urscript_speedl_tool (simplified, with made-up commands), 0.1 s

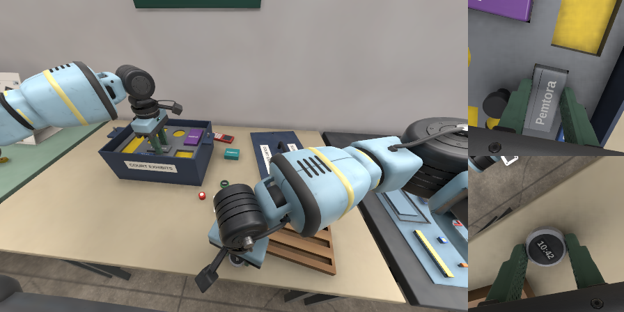R 9 436 114, 0 100 0, -91 0 41, 42. L -246 339 411, 0 100 0, -11 0 -99, 32. Base. Head 6 43. Camera 1304, 0 68 73, 100 0 0

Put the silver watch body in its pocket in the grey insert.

right: speedl(in_tool([-0.022, -0.004, -0.090, 0.00, 0.00, 0.00]), a=5)
right: rq_move(175)
left: speedl(in_tool([0.000, 0.001, -0.008, 0.00, 0.00, 0.00]), a=5)
left: rq_move(158)
set_base([0.000, 0.000, 0.00])
set_head([0.00, 0.00])
